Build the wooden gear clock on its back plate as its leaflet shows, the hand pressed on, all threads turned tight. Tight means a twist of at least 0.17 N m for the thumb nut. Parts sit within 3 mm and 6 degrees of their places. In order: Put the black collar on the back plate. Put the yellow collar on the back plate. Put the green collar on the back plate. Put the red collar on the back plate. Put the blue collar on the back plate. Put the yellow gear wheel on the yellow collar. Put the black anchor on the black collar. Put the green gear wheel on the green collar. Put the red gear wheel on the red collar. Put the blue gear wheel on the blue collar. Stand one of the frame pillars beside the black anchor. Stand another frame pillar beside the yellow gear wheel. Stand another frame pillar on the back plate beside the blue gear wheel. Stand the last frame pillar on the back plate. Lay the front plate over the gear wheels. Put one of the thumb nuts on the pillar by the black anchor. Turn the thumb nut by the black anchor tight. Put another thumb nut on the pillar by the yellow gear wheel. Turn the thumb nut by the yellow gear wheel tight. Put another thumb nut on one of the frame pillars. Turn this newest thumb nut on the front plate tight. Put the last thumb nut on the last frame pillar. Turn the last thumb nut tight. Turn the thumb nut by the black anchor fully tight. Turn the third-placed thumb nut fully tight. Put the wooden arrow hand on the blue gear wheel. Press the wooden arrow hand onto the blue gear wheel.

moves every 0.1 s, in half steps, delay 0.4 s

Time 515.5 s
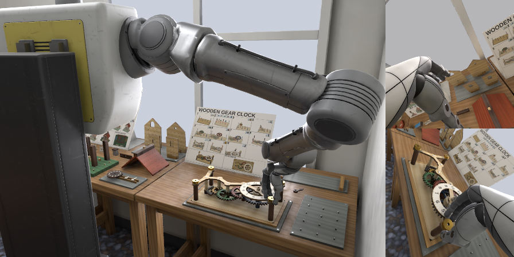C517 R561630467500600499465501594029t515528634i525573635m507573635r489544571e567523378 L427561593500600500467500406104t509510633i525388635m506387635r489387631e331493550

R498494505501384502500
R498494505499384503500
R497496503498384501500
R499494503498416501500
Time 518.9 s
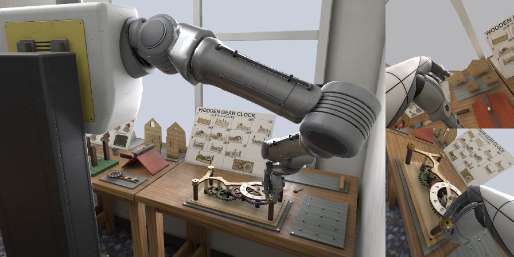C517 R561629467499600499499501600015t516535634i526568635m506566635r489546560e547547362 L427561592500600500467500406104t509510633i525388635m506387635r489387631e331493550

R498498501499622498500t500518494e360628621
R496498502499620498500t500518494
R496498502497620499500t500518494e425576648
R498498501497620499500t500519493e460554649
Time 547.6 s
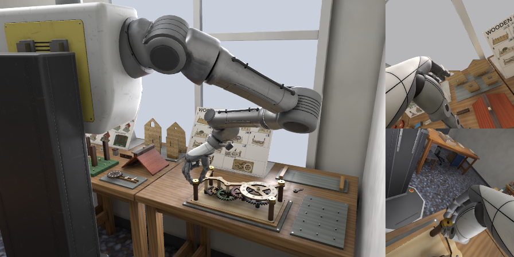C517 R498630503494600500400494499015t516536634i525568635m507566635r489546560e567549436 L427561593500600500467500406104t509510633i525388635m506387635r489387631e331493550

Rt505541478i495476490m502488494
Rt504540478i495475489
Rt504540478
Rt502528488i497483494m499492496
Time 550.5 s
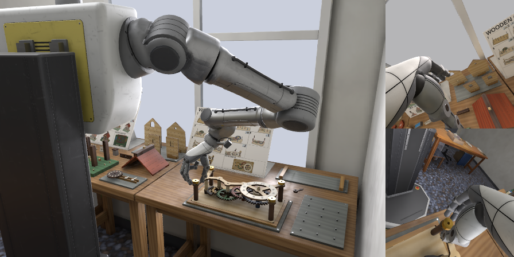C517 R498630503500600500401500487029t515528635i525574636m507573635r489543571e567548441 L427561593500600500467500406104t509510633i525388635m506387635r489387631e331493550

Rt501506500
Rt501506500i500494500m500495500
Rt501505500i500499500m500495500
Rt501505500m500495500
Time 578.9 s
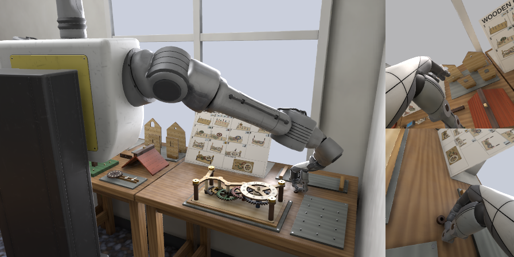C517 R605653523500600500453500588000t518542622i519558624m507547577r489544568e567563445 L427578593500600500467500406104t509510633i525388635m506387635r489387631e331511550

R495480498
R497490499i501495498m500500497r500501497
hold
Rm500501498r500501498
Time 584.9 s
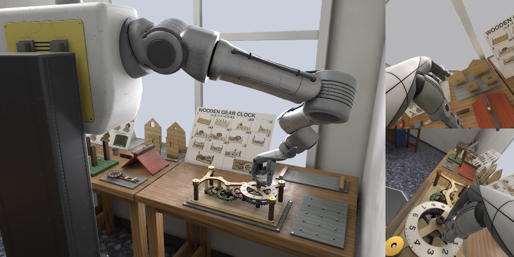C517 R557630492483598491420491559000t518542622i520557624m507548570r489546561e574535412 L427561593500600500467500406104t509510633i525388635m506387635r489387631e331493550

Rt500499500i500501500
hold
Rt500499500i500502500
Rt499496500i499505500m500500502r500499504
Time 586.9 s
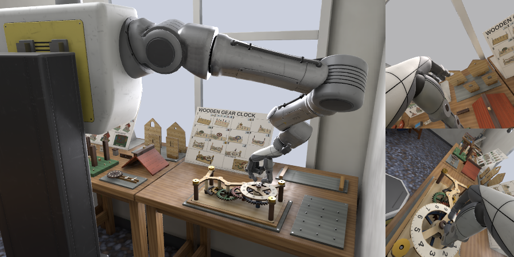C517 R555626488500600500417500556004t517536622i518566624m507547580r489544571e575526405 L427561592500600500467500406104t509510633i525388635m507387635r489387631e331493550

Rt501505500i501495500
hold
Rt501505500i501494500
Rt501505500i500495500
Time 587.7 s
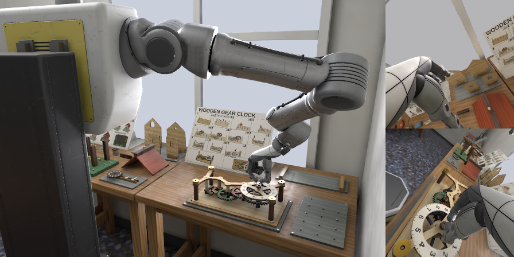C517 R555626488500600500417500556000t518543622i519559624m507547580r489544571e575525405 L427561593500600500467500406104t509510633i525388635m506387635r489387631e331493550

R500510500t500505498i501493497
R498510501t500502500i499497499m500500497r500500497
R497510499t500501500i496499499m500500497r500500497
R497510499m500500497r500500497
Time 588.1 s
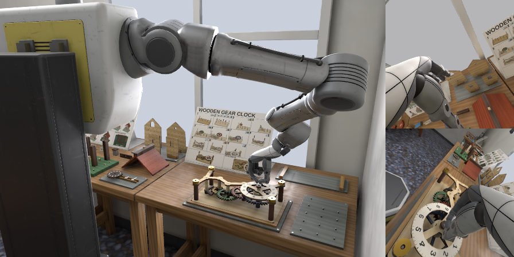C517 R555627488500600500417500556000t519545622i524555623m507547577r489544569e575526405 L427561593500600500467500406104t509510633i525388635m506387635r489387631e331493550

R498512496r500501498
R498516496t503514494i503487493
R498520496t505526487i505477484m500500499r500501499
R499524498t507532482i507472478m500501498r500501498
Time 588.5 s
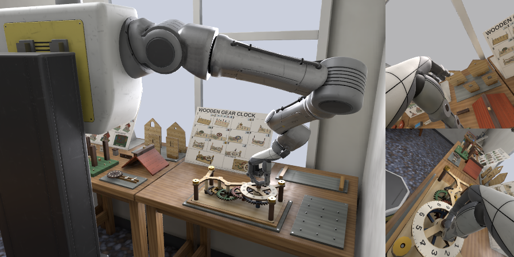C517 R555629488500600500417500556000t519544622i520556623m507547574r489544566e575528406 L427561593500600500467500406104t509510633i525388635m506387635r489387631e331493550

R499526498m500500497r500501497
R498528496t504532483i506473480m500500497
R498528496t504532484m500500497r500501498
Rt504532484m500501498r500501498
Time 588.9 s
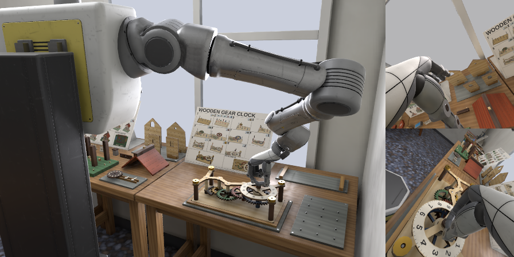C517 R555630488500600500417501556000t519545620i520554621m507547572r489545564e575529406 L426561592500600500467500406104t509510633i525388635m507387635r489387631e331493550

Rt499497503i499502504m499500511r500498509
Rt499499503r500497510
R498524496t499495502i498509503m500499507r500499506
R500504496t499492503i498513504m500500502r500500503
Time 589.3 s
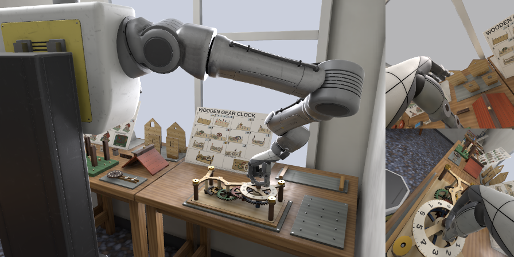C517 R555630489501600499417501556000t519545620i520554620m507548569r489546561e574530406 L426561592500600500467500406104t509510633i525388635m507387635r489387631e331494550

R502480495t498487503i498516503m500500501
R504452500t497482503i497519503
R505430507t497485501i497517501e510448498
R505418513i498511500
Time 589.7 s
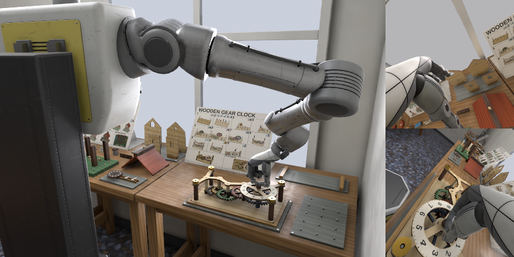C517 R555630489501600499417501556000t518542620i520557620m507547578r489544569e575529406 L426561593500600500467500406104t509510633i525388635m506387635r489387631e331494550

R509418516i499505500
R511432515
R508450510t500500499i500499500
R502472506
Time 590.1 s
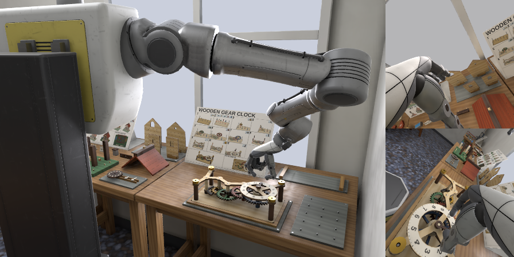C517 R556618490501600500417501556023t515523623i517578624m507547580r489544571e576520405 L427560593500600500467500406104t509510633i525388635m506387635r489387631e331493550

hold
hold
hold
hold
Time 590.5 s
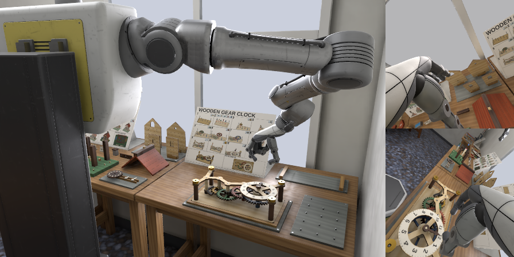C517 R558607493500600499417501556024t515523622i517579623m507547580r489544571e577514405 L427561593500600500467500406104t509510633i525388635m506387635r489387631e331493550

hold
hold
hold
hold
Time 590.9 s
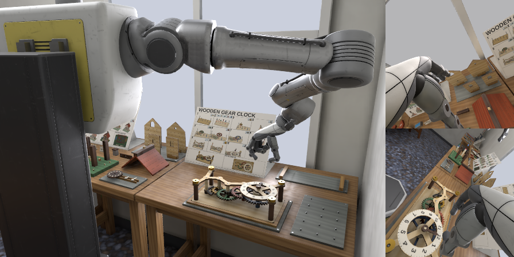C517 R558607493500600500417500556024t515523622i517579623m507547580r489544571e577514405 L427561593500600500467500406104t509510633i525388635m506387635r489387631e331493550

hold
hold
hold
hold
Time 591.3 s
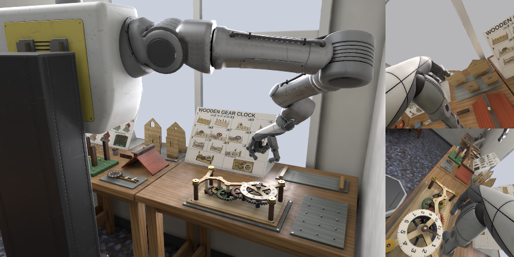C517 R558607493500600499417500556024t515523622i517579623m507547580r489544571e577514405 L427561593500600500467500406104t509510633i525388635m507387635r489387631e331493550

done
